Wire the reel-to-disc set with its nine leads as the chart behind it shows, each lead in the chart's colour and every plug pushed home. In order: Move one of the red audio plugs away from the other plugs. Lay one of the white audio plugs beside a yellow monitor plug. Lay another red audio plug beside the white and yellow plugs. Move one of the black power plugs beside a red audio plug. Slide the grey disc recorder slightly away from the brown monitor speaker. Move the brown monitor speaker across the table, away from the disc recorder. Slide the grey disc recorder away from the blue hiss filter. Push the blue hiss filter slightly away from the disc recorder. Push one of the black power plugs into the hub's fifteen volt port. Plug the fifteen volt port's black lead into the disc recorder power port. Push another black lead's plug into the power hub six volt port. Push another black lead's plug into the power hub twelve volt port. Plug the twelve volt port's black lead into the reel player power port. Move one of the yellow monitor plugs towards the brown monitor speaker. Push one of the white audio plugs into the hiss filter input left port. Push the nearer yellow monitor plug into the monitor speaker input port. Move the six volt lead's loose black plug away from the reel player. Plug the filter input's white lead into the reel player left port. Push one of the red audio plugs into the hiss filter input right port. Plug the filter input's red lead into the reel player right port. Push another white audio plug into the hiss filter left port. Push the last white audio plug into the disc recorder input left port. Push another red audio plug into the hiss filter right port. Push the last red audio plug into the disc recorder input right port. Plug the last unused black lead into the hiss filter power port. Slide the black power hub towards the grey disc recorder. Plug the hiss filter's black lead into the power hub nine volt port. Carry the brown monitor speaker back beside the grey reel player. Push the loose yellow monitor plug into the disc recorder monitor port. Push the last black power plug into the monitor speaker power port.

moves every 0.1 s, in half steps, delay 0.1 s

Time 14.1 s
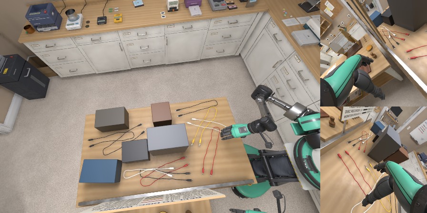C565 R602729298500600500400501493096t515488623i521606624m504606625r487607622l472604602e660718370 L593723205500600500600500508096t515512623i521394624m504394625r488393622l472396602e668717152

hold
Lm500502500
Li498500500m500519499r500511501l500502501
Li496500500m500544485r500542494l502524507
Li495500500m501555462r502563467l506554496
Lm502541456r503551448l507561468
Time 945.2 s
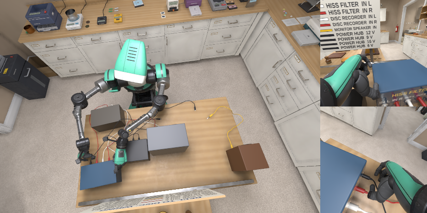C565 R363764272531592475405527482015t516526607i517570607m507543571r490541562l478540556e339722370 L419743257457579457467530589033t515487608i516421609m506457574r490460566l479461560e489731362

R481436581493480505500t501500500r500500502 L545504524515504469500
R480436583493478505500r500500502 L544504525515504469500e515476504
R478438584496478506500l500500502 L544504525513504470500
R476448589496478506500r500499501 L544506525512504468500
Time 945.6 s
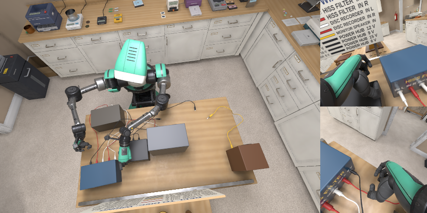C565 R360752286531591474408523469014t517526607i517568607m506543574r490541565l478540557e329722380 L428744262472590466475527593032t515486608i516421609m506457574r490460566l479461560e492728363

R475462592495478504500 L545508522512504468500
R469478594493478505500l501499501 L540506522512504468500
R465488599493478505500 L537504521509504472500
R462494602493476503500 L530502518507502477500
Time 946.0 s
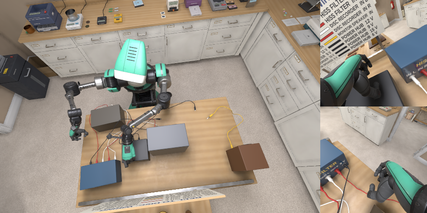C565 R354744305532591475413518454014t517526607i517568607m506543574r490540566l478540559e318728395 L438745267492596475483524596032t515486608i516421609m506457574r490460566l479461560e495725363

R463496604495476502500 L521502513504502485500
R464498601495478502500 L510502507
R464498601495478502500e490566592 L504500500501500497500e503500501
R464498601493476503500e498560599 L502500499e496496500
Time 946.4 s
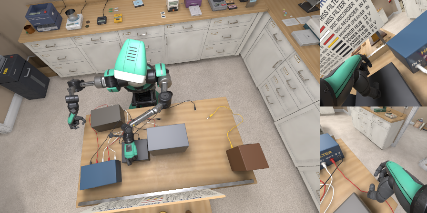C565 R347743326534591475421513440014t517526607i517568607m506543574r490540566l479539560e312744413 L443746270503597478488522597032t515486608i516421609m506457574r490460566l479461560e498724364

R463498604493476503500e507554602
R463496604492476501500e517556599
R463496604494478501500e525550598
R464496603494476501500e534542597
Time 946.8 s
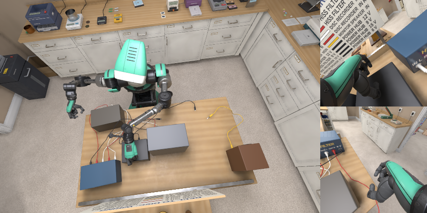C565 R339742347536590475432507427014t517526607i517568607m506543574r490540566l479539560e313756434 L443746270503598478487522597032t515486608i516421609m506457574r490460566l479461560e497724364

R464498603494476501500e539544583
R465498600492476501500e542548571
R470498592492478501500e542538560
R477500571496484500500e532524543
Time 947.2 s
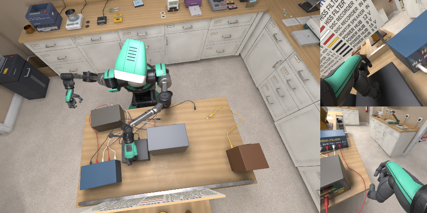C565 R332741368540588475444502417014t517526607i517568607m506543574r490540566l479539560e321766452 L443746270503598478487522597032t515486608i516421609m506457574r490460566l479461560e497723364

R484498548497488499500e520514526
R492500526e508508509
hold
hold
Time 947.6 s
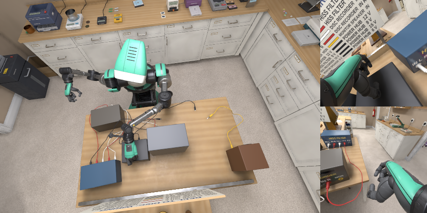C565 R329741379542588476452499412014t517526607i517568607m506543574r490540566l479539560e325770458 L443746270503598478487522597032t515486608i516421609m506457574r490460566l479461560e497724364

hold
hold
hold
R500498500 L498502501
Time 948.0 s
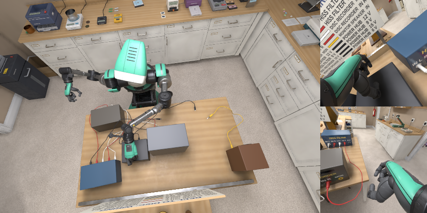C565 R329741379542588477452500412014t517526607i517568607m506543574r490540566l479539560e325770458 L443746270503598478487522597032t515486608i516421609m506457574r490460566l479461560e497724364

R501496502
hold
hold
hold
Lt506506508i505507504m499503504r500502506l501501505
